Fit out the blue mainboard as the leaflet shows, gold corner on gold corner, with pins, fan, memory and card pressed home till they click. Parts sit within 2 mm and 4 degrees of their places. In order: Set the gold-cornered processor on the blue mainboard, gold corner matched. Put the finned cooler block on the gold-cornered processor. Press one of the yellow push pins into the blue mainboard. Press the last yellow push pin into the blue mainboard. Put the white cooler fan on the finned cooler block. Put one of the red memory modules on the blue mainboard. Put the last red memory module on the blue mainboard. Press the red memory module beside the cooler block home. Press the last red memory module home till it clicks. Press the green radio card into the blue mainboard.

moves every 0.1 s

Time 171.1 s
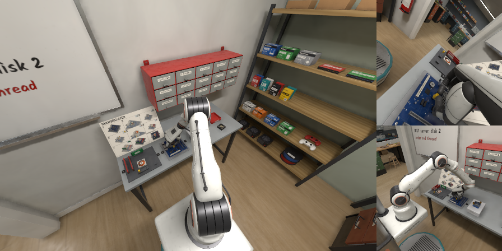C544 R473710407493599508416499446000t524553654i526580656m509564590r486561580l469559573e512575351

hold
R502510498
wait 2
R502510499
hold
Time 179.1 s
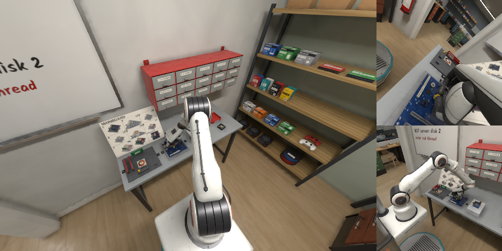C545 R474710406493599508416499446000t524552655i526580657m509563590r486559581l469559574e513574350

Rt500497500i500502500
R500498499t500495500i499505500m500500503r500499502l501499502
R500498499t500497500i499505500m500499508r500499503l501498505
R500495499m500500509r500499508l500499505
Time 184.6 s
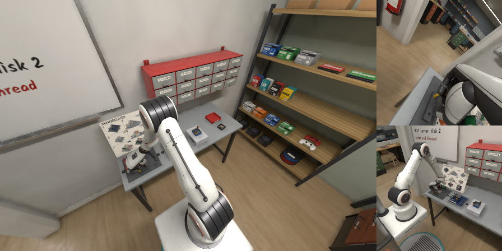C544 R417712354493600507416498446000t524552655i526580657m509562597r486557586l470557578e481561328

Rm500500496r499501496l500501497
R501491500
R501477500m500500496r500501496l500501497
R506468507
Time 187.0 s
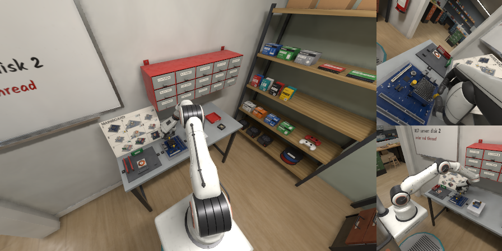C545 R463706425493600507416498446000t524552655i526580657m509564589r485561579l469559572e508588356

hold
hold
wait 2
R499499499
hold
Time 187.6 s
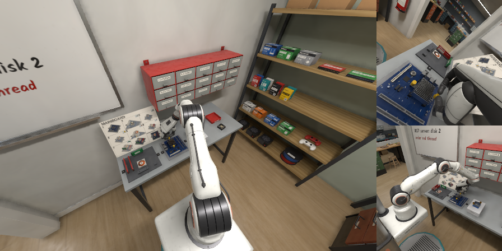C545 R462705425493600507416498446000t524552655i526580657m509564589r485561579l469559572e507587356

hold
hold
R500503499499500499500
R500506499499500498500
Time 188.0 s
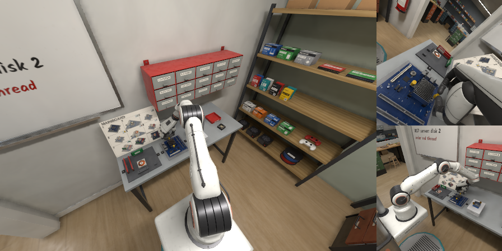C545 R462706425494600507416498446000t524552655i526580657m509564589r485561579l469559572e507588356

R499505499499500498500
R500502499
R500502499
R501502499
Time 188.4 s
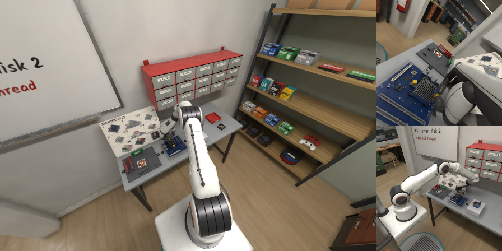C545 R462708424496600506416499446000t524552655i526579656m509564589r485561579l469559572e506590356

R500503499
R500504499
hold
hold
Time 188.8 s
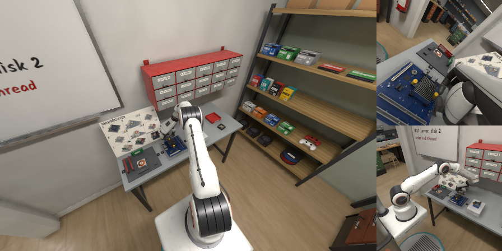C545 R462709424496600505416499446000t524552654i527578656m509564589r485561579l469559572e506590357

R501500499
hold
Rt501505498i500497499
Rt500502500i500499500
Rt500499500i500501500
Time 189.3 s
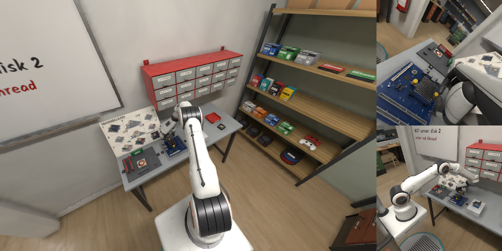C545 R462709424496600506416499446000t524553654i526579656m509564589r485561579l469559572e506590357

Rt500498500
Rt500497500i500502500
Rt500498500i500502500
Ri500502500
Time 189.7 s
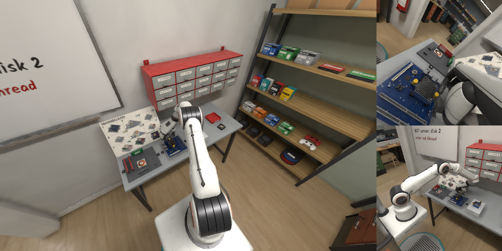C545 R462709424496600506416499446001t524550654i526581656m509564589r485561579l469559572e506590357

Ri500502500m500500502r500499501l500499501
Ri499502500m500499507r500496504l501497504
Rm500497510r500497509l501499504
Rm500498511r500497509l501498508
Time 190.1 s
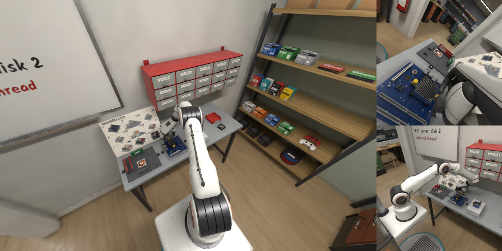C545 R462709424496600506416499446001t524550654i525583656m509561597r486558585l469557576e506590357

R501498498m500500508r500499504l501500505
R502498497r500500503
R502498497m499500503r500500503l501500502
R503499497m499500503l500500502
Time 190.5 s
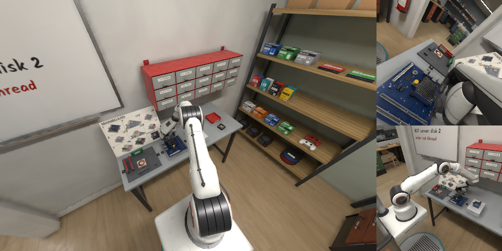C545 R463709424495600506416499446001t524550654i525583656m509561604r486557591l470557581e507589356

R502499497r500500503l500500502
Rr500500503l500500502
hold
Rl501499501
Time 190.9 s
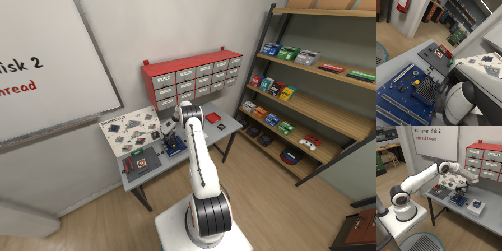C545 R463709423495600506416499446001t524550654i525584656m509561605r486557594l469556584e507589356

Rl501499501
R501497499t500497500i499503500
R503485500t500495500i499505500
R505474502i500504500
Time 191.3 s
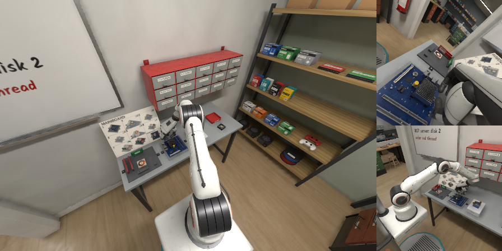C545 R464707423496600506416499446005t524548654i525586656m509562606r486557594l470556584e507587355

R505476506498505501500
R504487507495510501500
R503493508493513501500
R502495507493515502500
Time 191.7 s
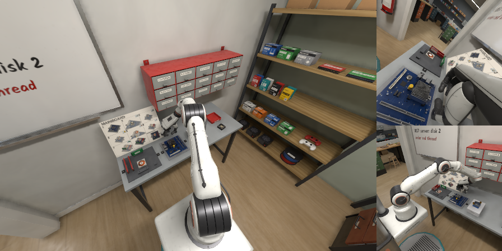C545 R465699427495600499409495460008t524545654i525588656m508562606r486557594l470556585e510586356

R503496506494515502500i499500500
R503496506494515502500
R503496507494515502500
R503497508494515502500
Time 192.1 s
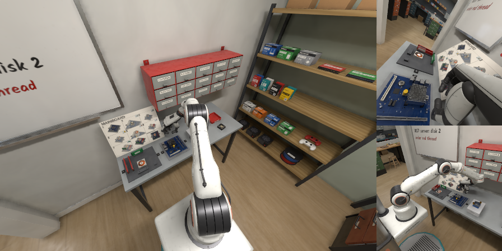C545 R466698430491599491402489483009t524545654i525588656m509562606r486557594l470556585e513587356

R503497508494514502500
R502496509494514502500
R502497509493515502500
R502498508494515502500
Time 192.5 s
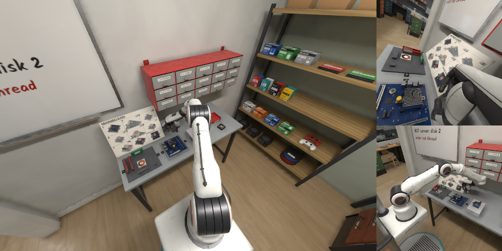C545 R467697433485597483401486506009t524545654i525588656m509562606r486557594l470556585e515589357

R502499508494515502500
R501498509494515502500
R501500509494515501500
R501500509494514501500i501500500
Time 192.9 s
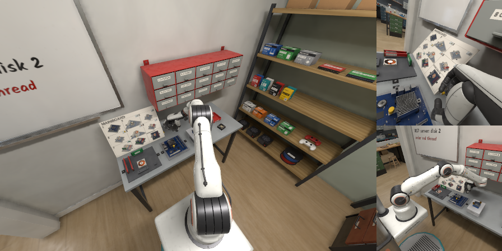C545 R467697437479595477405486529009t524545654i525588656m509562606r486557594l470556585e517589357

R500501510494514502500
R498502511495513502500
R497503511495513501500i499500500
R496503512496512501500
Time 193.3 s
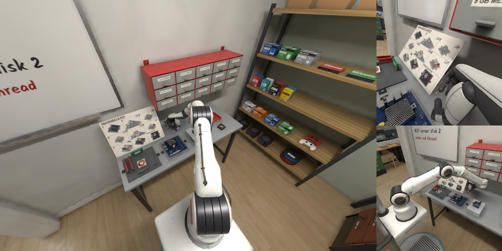C545 R466698441473593474412487547009t524545654i526588656m508562606r486557594l470556585e518591358

R495505513496512502500
R493507514495512502500
R492508514495512501500
R492508514496512501500
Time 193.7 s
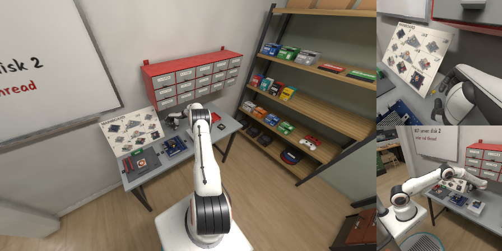C545 R462701448465589472424491564009t524545654i525588656m509562606r486557594l470556585e518596360

R492509513496513501500
R492509513495513501500
R492509513495512501500
R493508514496512501500
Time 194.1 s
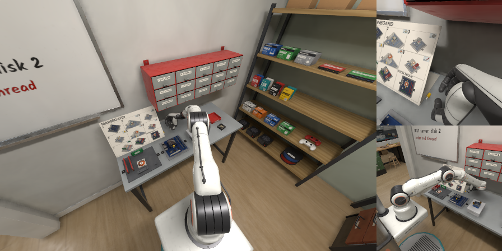C545 R458705454459587471436495576009t524545654i525588656m509562606r486557594l470556585e516601361

R493508512497511501500
R494506509498509501500
R497503504
R499499501500502500500
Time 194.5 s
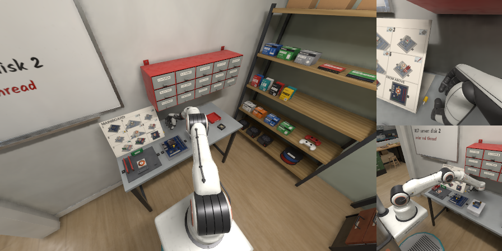C545 R456708458454585473446498584009t524545654i525588656m509562606r486557594l470556585e515604361

hold
R500499499
R500499499501499500500t500497500i499503500
R496501496501497499500
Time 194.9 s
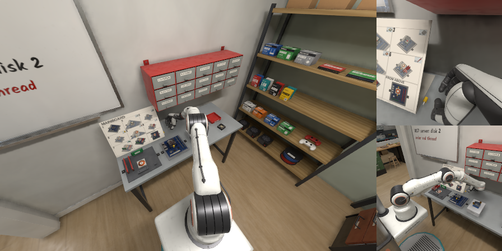C545 R456708458455585473445497584010t524544654i525590656m509562606r486557594l470556585e514604361

R491503493502494498500
R488504492503492497500i500501500
R489504492503492497500
R489504491503492497500
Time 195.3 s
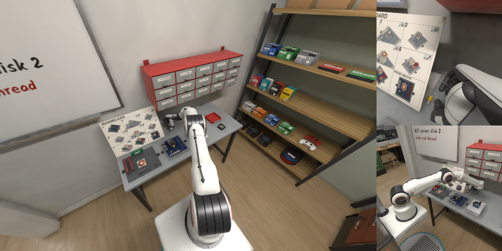C545 R451710455462588471436497577013t524542654i525591657m509562606r486557594l470556585e512606361

R489504491503492497500
R489504492502492497500
R490506493502493497500
R493509495502496498500
